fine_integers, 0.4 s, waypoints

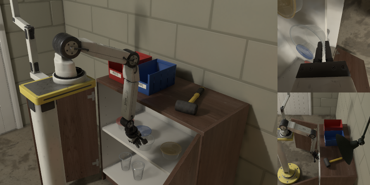R 470 -39 534, 40 -5 -91, -91 -9 -40, 8. Camera -426 -988 1477, 62 66 -43, 73 -68 1
46985,-3855,53422,-20969,19352,-4890,758

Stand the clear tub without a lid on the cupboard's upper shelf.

48393,-3705,52101,-20948,19355,-4900,509
